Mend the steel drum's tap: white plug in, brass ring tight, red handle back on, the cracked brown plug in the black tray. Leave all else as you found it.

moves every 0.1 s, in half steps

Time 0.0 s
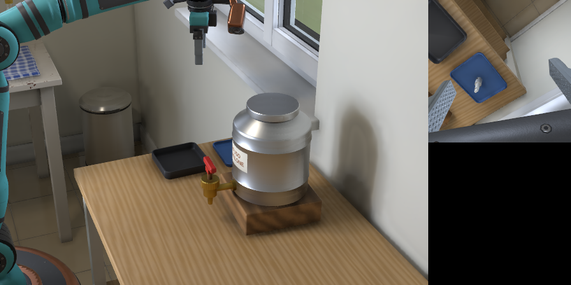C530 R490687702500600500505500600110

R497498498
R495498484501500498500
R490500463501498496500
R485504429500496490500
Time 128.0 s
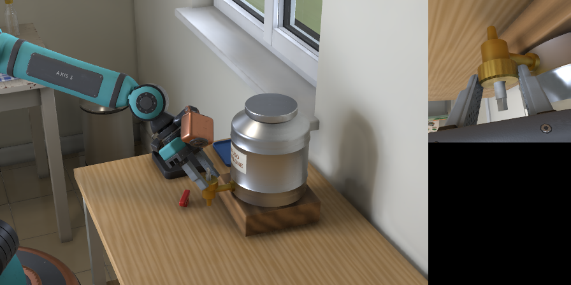C530 R497722596560572466549501587042

R500496500498588496500
R497498500496588495500
R497498500496576495500
R497498500497556498518
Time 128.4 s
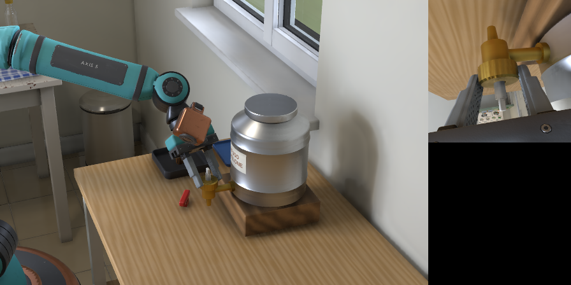C530 R496722595537571440585501553042

R499498502498534499500
R500498500498502499500
R502498501501466498500
R499496502501436498500
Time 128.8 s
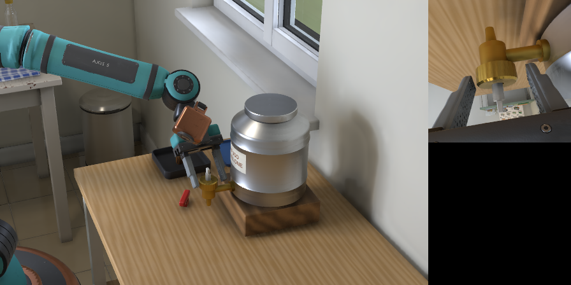C530 R497723596532571437589501546060

R500496503501418498500
R500496503500412500500
R502496504501416498500
R502496504500424497500
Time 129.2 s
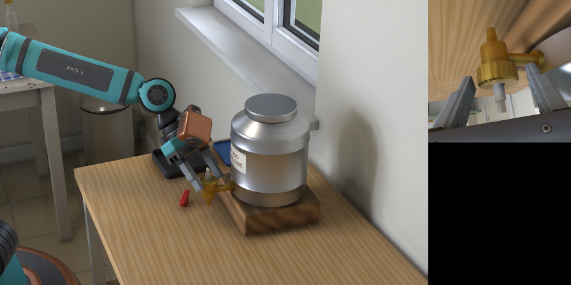C530 R497723596555572457561501579060

R500496503500432497500
R500494503500438497500
R500494503500442497500
R500494503500444497500
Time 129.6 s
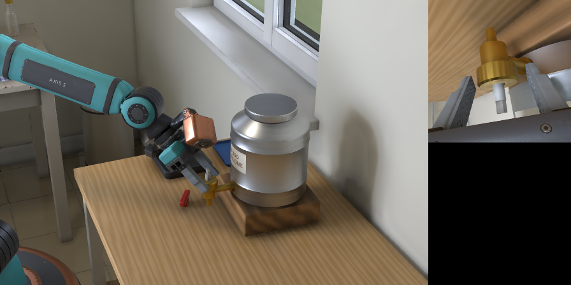C530 R497723597566572479530500596060

R498496503500442497500
R498496503501438498500
R499496504501432498500
R501494506501424498500
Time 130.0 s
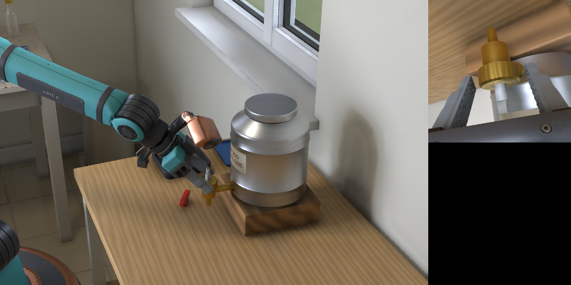C530 R497723597569572501498500600060

R500494507501408498500
R498494509501394498500
R497494508502384497500
R495494506502380497500
